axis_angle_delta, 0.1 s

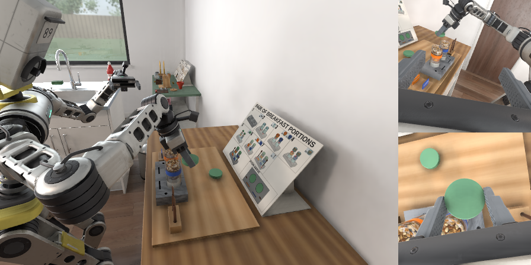R 482 -321 180, 44 -13 -89, -28 -96 0, 55. L 409 183 312, -8 -99 -7, -99 7 8, 110. Base. Camera 226 -802 544, 47 77 -44, 86 -51 2

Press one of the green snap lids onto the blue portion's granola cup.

right position: -2.8 3.9 0.6; rotation: 0.00 0.00 1.00 1.0; gripper: 4.3
left position: 0.0 0.0 0.0
